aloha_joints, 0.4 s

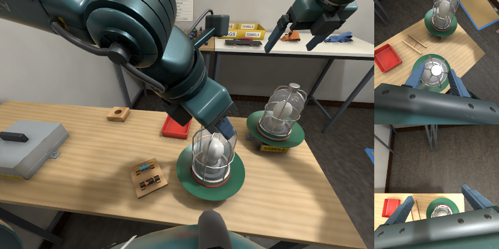R joints 95 34 -58 79 -110 98 26, 609 -206 274, 52 10 -85, 21 -98 2, 110. L joints 134 31 -102 129 -80 52 51, 343 -15 208, 36 -43 -83, -77 -64 0, 54. Torso joints 331. Base. Head 7 42. Camera 112 11 405, 74 10 -67, 13 -99 0
[2.343, 0.538, -1.784, 2.255, -1.394, 0.914, 0.894, 0.49, 1.662, 0.595, -1.019, 1.380, -1.917, 1.703, 0.460, 1.00, 0.331, 0.000, 0.000, 0.000, 0.130, 0.733]

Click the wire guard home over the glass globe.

[2.427, 0.650, -1.671, 2.216, -1.160, 1.090, 0.776, 0.49, 1.662, 0.594, -1.019, 1.380, -1.918, 1.703, 0.461, 1.00, 0.331, 0.000, 0.000, 0.000, 0.129, 0.733]
